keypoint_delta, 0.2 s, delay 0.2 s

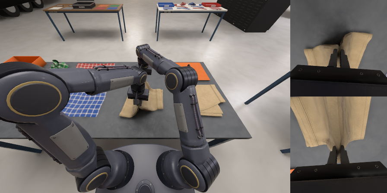R -10 503 547, 0 100 0, -99 0 14, 8. L -36 501 331, 0 100 0, -99 0 13, 7. Base. Head 0 52. Camera 1459, 0 79 61, 100 0 0

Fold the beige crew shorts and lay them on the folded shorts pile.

R506478495495500499504500499 L494478496505500500495499499 B500500500
